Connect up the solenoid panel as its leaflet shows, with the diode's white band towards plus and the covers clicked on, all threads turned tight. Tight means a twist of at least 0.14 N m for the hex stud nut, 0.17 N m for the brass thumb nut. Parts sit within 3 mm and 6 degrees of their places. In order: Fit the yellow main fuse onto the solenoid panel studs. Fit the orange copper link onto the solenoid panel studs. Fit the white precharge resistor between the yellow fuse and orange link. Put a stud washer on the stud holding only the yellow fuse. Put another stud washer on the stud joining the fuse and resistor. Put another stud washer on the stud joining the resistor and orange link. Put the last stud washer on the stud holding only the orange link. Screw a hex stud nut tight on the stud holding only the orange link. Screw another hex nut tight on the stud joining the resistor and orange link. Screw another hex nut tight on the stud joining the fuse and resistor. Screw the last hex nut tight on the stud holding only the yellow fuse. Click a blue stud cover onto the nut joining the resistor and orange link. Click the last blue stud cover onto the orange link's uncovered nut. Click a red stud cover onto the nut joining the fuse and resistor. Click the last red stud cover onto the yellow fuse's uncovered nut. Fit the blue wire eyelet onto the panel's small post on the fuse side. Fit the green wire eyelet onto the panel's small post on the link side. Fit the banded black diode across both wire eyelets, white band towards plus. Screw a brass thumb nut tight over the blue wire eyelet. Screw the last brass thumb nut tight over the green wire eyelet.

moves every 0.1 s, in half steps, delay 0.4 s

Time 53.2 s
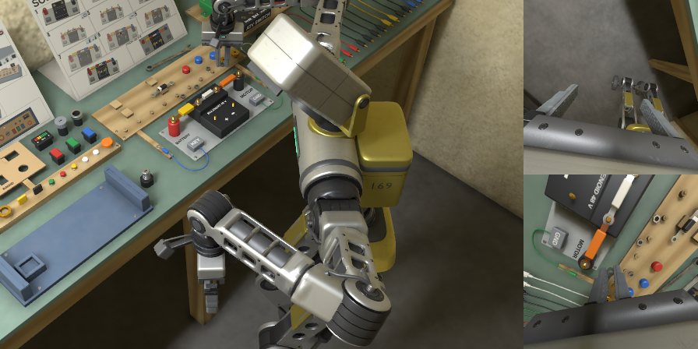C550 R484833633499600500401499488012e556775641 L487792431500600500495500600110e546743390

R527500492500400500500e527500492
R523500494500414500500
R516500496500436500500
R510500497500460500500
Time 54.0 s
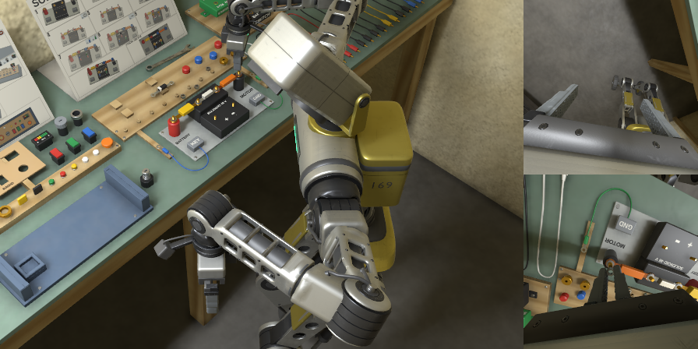C550 R495832630500600500488500401012e567774637 L487792431500600500495500600110e545743390

R500502500
R500510500
R500514500
R500514500
R500514500
R500514500
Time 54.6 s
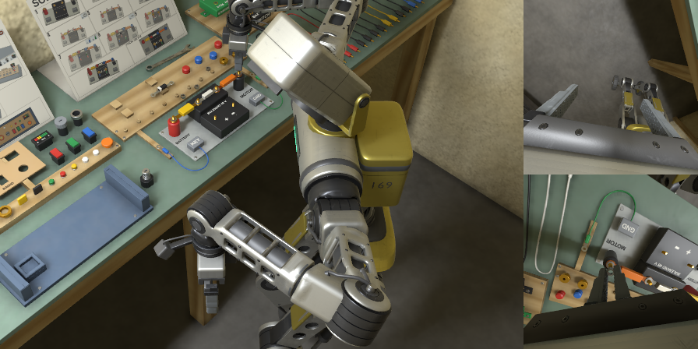C550 R495832630500600499493499400012e567774637 L487792431500600500495500600110e545743390

R500510500
hold
hold
R500502500500548500500e502506500
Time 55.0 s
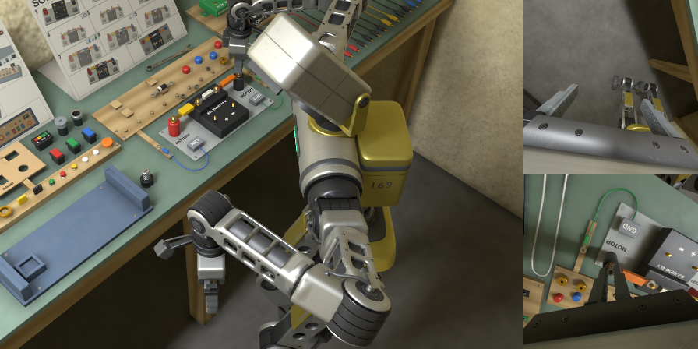C550 R495835630500600500492500400012e567773637 L487792431500600500495500600110e545743390

R500502500500596500500
R500502500500614500500
R500502500500616500500e502502500
R500502500500614500500
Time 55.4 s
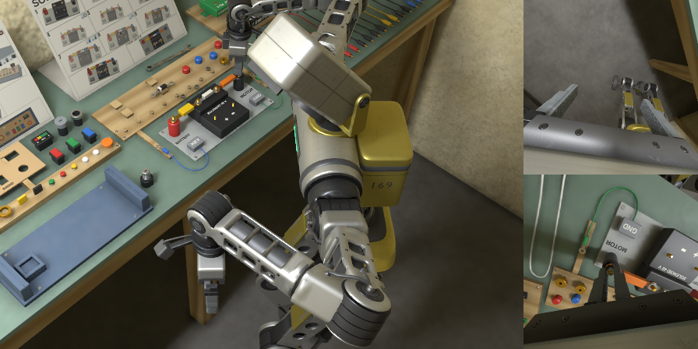C550 R495836630500600499492499400012e567773637 L487792431500600500495500600110e545743390

R500502500500614500500
R500502500500614500500e498504500
R500502500498614500500
R500502500498616500500
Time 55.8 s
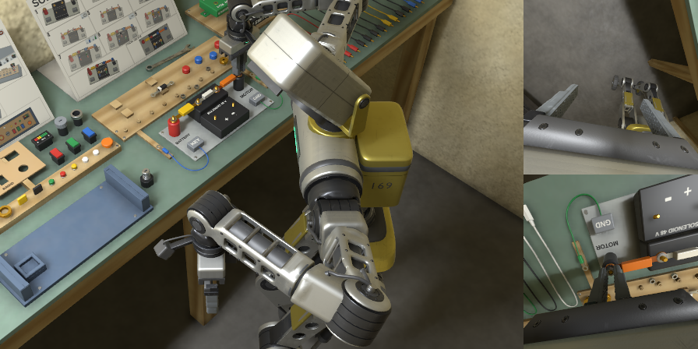C550 R495836630500600500424500435012e567774637 L487792431500600500495500600110e546743390

R500502500500616498500e500502502
R500502500500614500500
R500502500498614500500
R500502500498616500500e502504500
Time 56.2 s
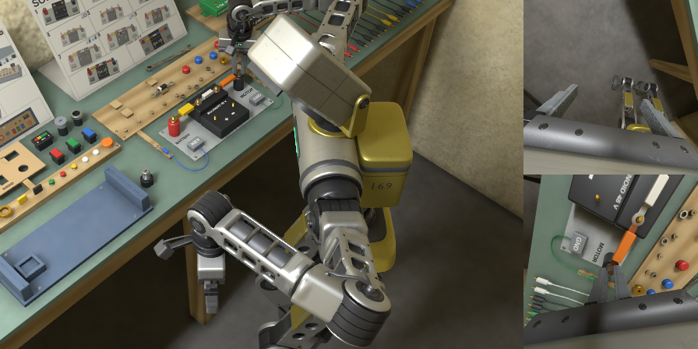C550 R495836630500600500401500516012e567774637 L487792431500600500495500600110e546743390

R500502500500616500500
R500502500500614500500
R500502500498614500500e500504500
R500502500498616500500
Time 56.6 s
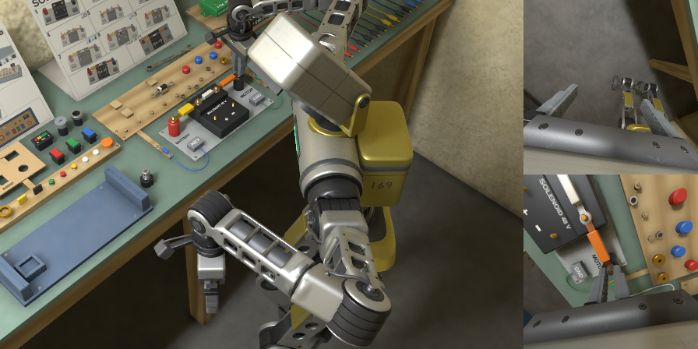C550 R495836630500600500448500586012e567774637 L487792431500600500495500600110e545743390

R500502500500616500500
R500502500500614498500e496500501
R500502500498614500500
R500502500498614500500e500506500
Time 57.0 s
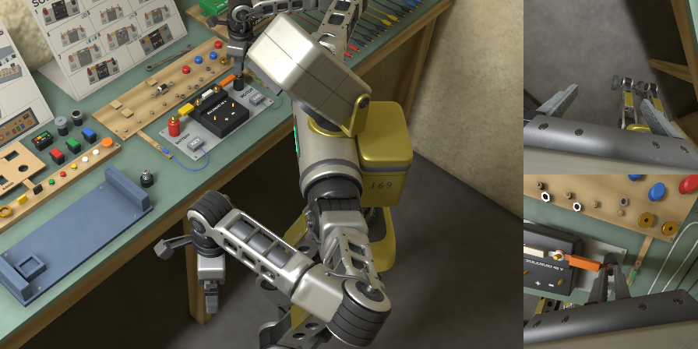C550 R495836630500600500532500595012e567774637 L487792431500600500495500600110e545743390

R500502500500608500500
R500502500500568500500
hold
hold
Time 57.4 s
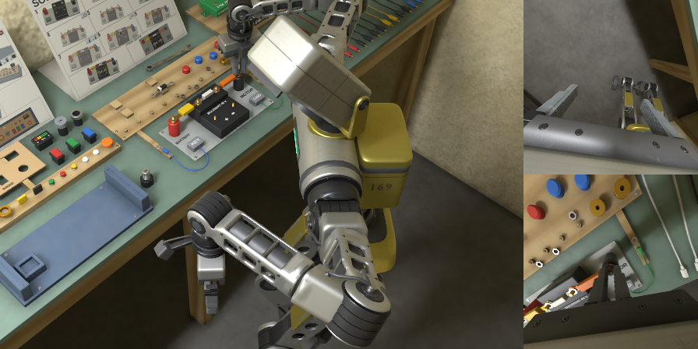C550 R495836630500600500593500536012e567774637 L487792431500600500495500600110e546744390

hold
R500502500500500498510
R500502500500500498503
R500496500
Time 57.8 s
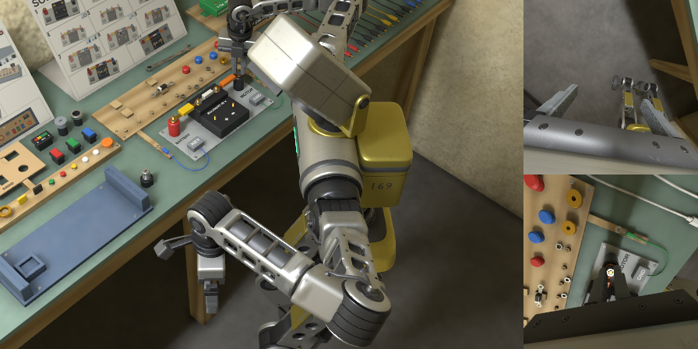C550 R495836630500600500599501485012e567774637 L487792431500600500495500600110e546743390

R500486500
R500486500500474502500
R500492500500430502500e506508499
R500498500500400500500
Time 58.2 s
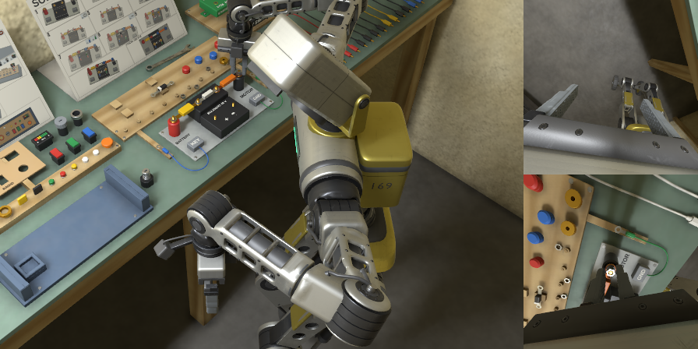C550 R495837630500600500599500485015e567774637 L487792431500600500495500600110e546743390

R498500502500390500500
R500500500500390500500e500502500
R500500500500390500500
R500500500500390500500
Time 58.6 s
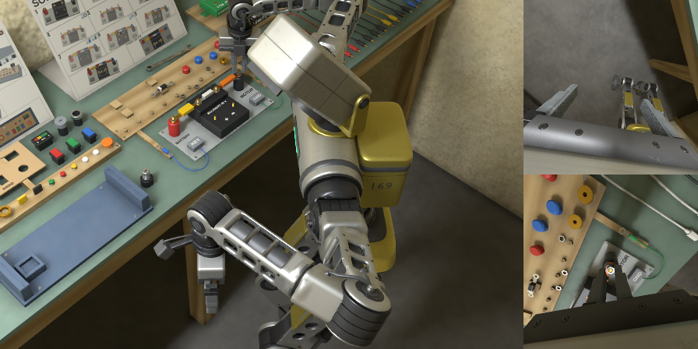C550 R495834630499600500598500520015e567775637 L487792431500600500495500600110e545743390

R500500500500388500500e498498500
R500500500500388500500
R500500500500390500500e504504501
R500500500500390502500
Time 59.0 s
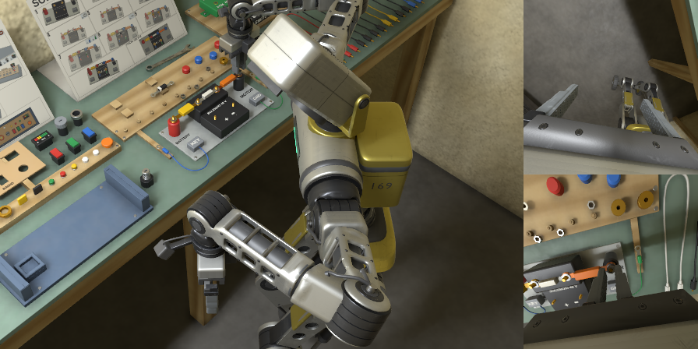C550 R495834630500600500560500580015e567775637 L487792431500600500495500600110e546743390

R500500500500390502500
R500500500502390500500e498504500
R500500500500390500500
R500500500500388500500
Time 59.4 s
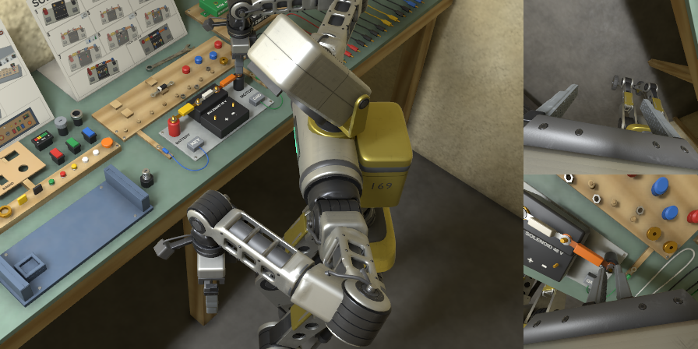C550 R495834630500600500480500598015e567775637 L487792431500600500495500600110e546743390

R500500500500390500500e498498500
R500500500500390500500
R500500500500390500500e498500500
R500500500500390500500
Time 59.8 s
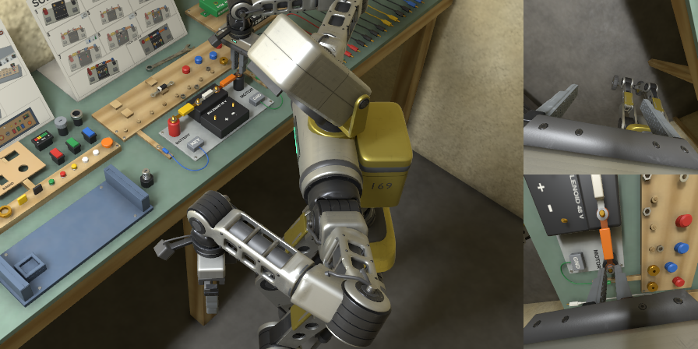C550 R495834630500600500414500551015e567775637 L487792431500600500495500600110e546744390

R500500500500388502500e502506500
R500504500500414500500
R500512500500460500500
R500514500500490500500
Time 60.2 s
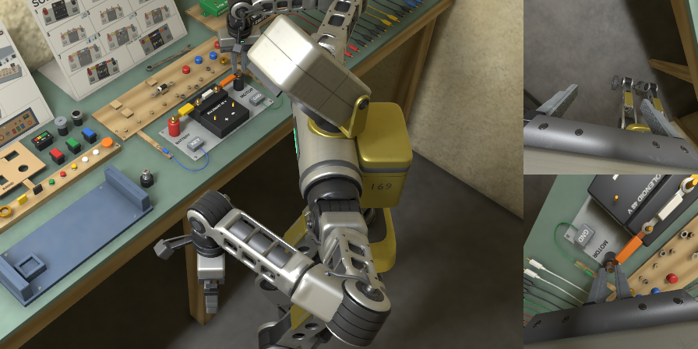C550 R495834630500600500404500471015e567774637 L487792431500600500495500600110e546743390

hold
hold
R500500500
hold
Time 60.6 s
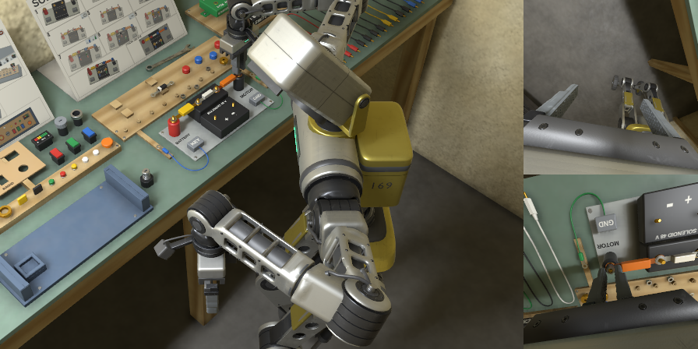C550 R495835630500600500438500422015e567775637 L487792431500600500495500600110e546743390

R500500500500502500485
R500500500500504500500
R500500500500530500500
R500500500500576500500
R500500500500606500500e500502500
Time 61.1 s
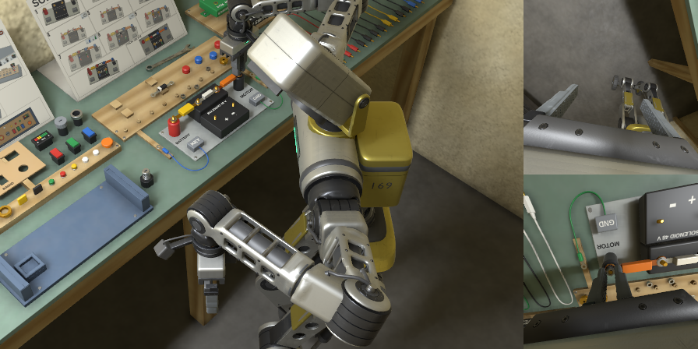C550 R495836630500600500438500422013e567774637 L487792431500600500495500600110e546743390

R500500500500612500500
R500500500500614500500e500504500
R500500500500614500500
R500500500498614500500
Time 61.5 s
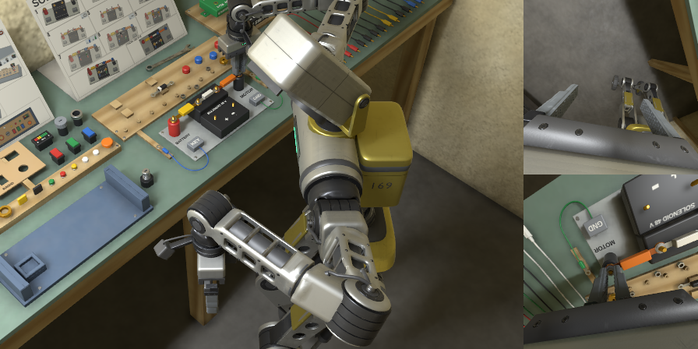C550 R495836630500600500413500451012e567774637 L487792431500600500495500600110e546743390

R500500500498616500500e500502500
R500500500500616500500
R500500500500614500500e500504500
R500500500498614500500
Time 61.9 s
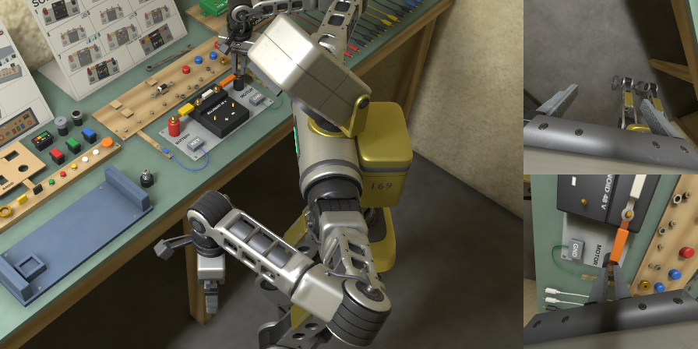C550 R495836630500600500406500534012e567774637 L487792431500600500495500600110e546743390

R500500500498614500500e500506500
R498500500500614498500
R498500500500614498500
R498500500500616500500e498500500
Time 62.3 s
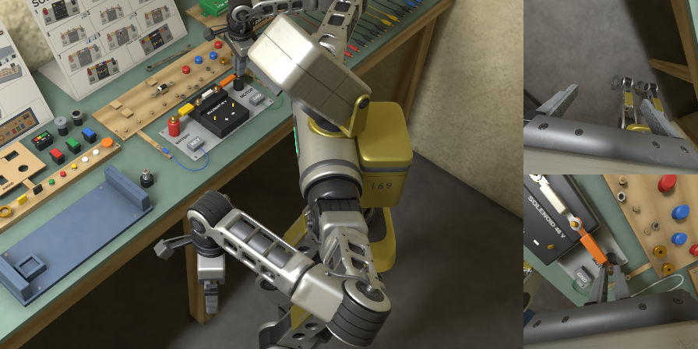C550 R495836630500600500465500594012e567775637 L487792431500600500495500600110e546743390

R500500500500616500500
R500500500500614500500e500502500
R498500500500614500500
R498500500500614500500e502504502
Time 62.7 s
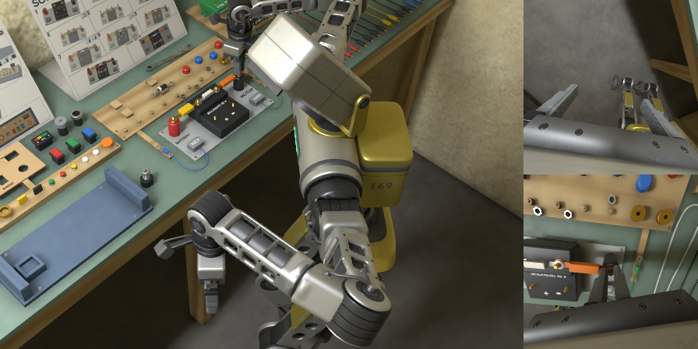C550 R495836630500600500549500587012e567775637 L487792431500600500495500600110e546743390

R500500502500614500500
R500500502500616500500e502502500
R500500502500616500500
R500500500500614500500e500504500
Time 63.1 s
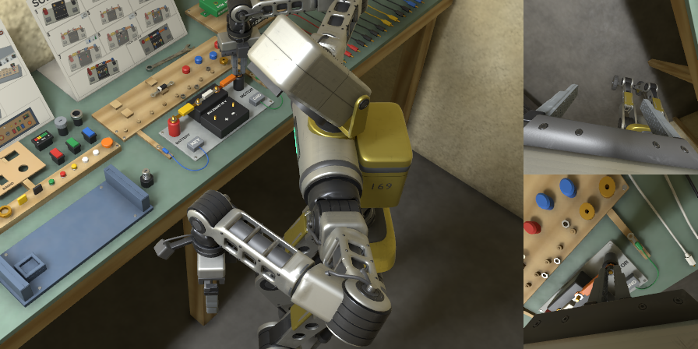C550 R495837630500600500598500519012e567775637 L487792431500600500495500600110e546744390

R500500500500614500500
R500500500500588500500
R500500500500544500500
hold
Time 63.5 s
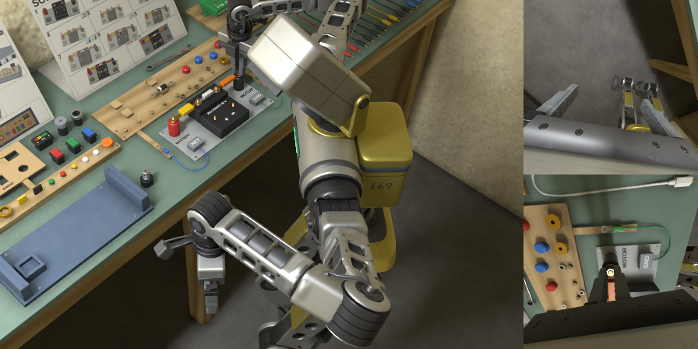C550 R495837630500600500578500437012e567775637 L487792431500600500495500600110e546743390

hold
R500500500500498500510
R500500500500500500503
R500498500
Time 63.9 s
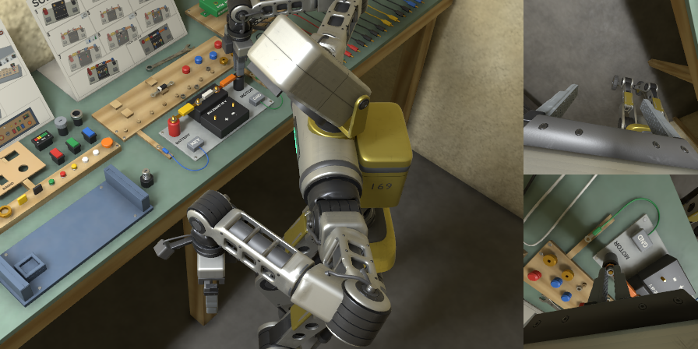C550 R495837630500600500537500407012e567775637 L487792431500600500495500600110e546744390

R500492500
R500486500500490500500
R500488500500450500500e500504500
R500496500500408500500e500504500
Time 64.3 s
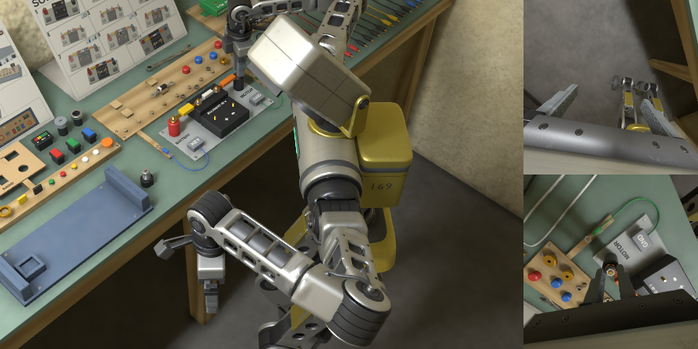C550 R495837630500600500537500407022e567775637 L487792431500600500495500600110e546744390

R500500500500390500500
R500500500500386500500e500500500
R500500500500384500500
R500500500500384500500e502506502
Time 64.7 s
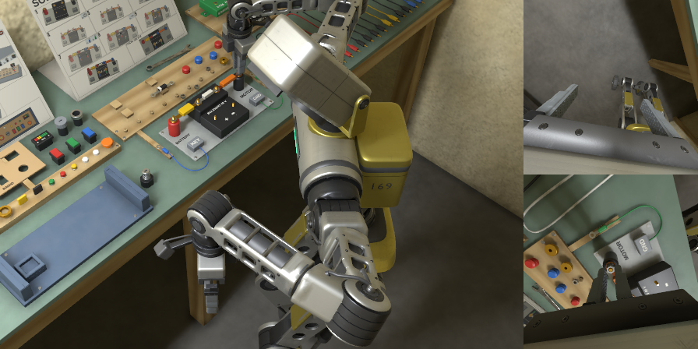C550 R495834630500600500559500419015e567775637 L487792431500600500495500600110e546744390

R500500500500386500500
R500500500500386502500
R500500500500384502500e504502499
R500500500500384500500
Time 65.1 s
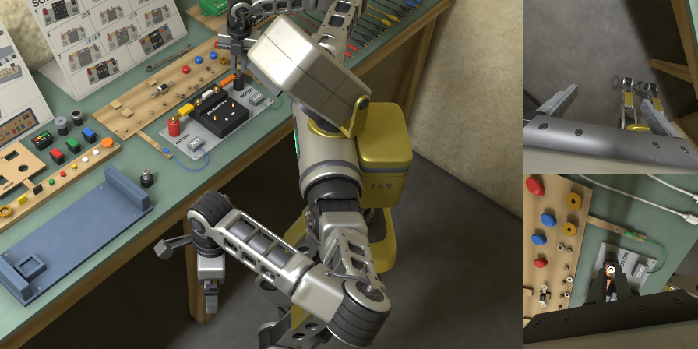C550 R495834630500600500600500493015e567775637 L487792431500600500495500600110e546744390

R500500500502384500500
R500500500500386500500e498498500
R500500500500386500500
R500500500500384500500e500502500
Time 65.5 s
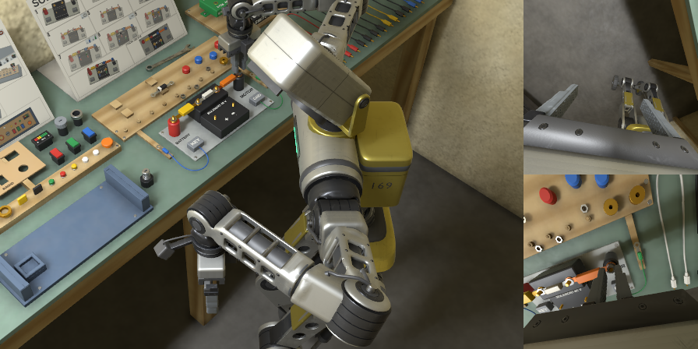C550 R495834630500600500570500572015e567775637 L487792431500600500495500600110e545743390

R500500500500384500500
R500500500500384502500e504504499
R500500500500384502500
R500500500500386500500
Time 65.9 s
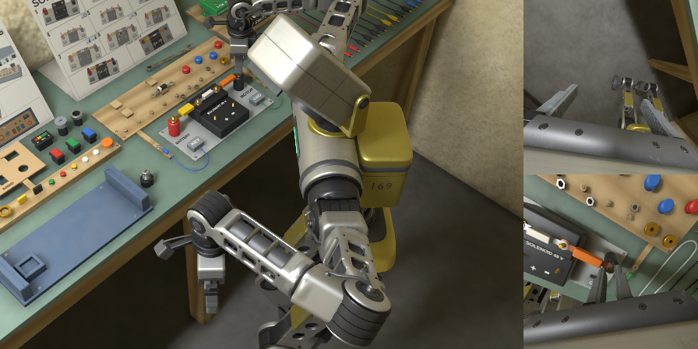C550 R495834630500600500490500600015e567775637 L487792431500600500495500600110e546743390

R500500500500386500500e496502501
R500500500500384500500
R502500500502384500500e500502500
R500500500500386500500
